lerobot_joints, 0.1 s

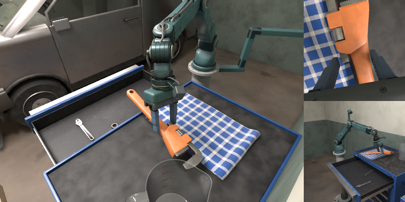R joints 29 42 66 -21 57 -50, 574 -242 180, 28 7 -96, 63 -76 13, 59. Camera 964 -264 603, -76 -3 -65, -4 100 -1
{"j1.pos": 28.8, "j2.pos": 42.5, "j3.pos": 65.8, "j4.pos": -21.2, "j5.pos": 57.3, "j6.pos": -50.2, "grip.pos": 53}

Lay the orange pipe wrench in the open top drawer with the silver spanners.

{"j1.pos": 31.5, "j2.pos": 37.7, "j3.pos": 74.1, "j4.pos": -17.7, "j5.pos": 52.0, "j6.pos": -46.8, "grip.pos": 45}
